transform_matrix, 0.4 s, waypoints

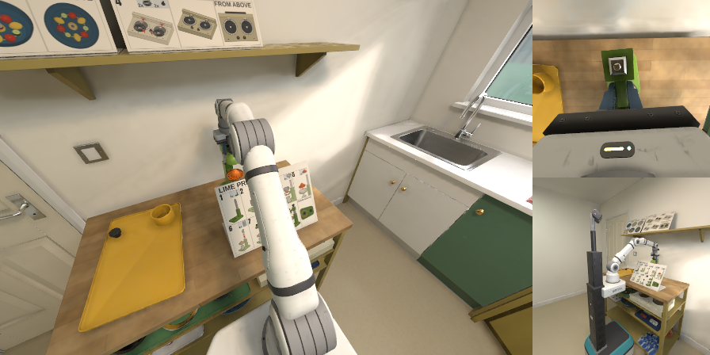R 775 -75 262, 21 2 -98, 7 -100 0, 20. Base. Camera 0 111 726, 69 -35 -63, -46 -89 0
matrix: 0.975 0.069 0.213 0.775 0.067 -0.998 0.017 -0.075 0.214 -0.002 -0.977 0.262; gripper: 0.020
base: 0.000 0.000 0.000

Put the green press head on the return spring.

matrix: 0.975 0.069 0.209 0.775 0.069 -0.998 0.009 -0.075 0.209 0.005 -0.978 0.261; gripper: 0.010
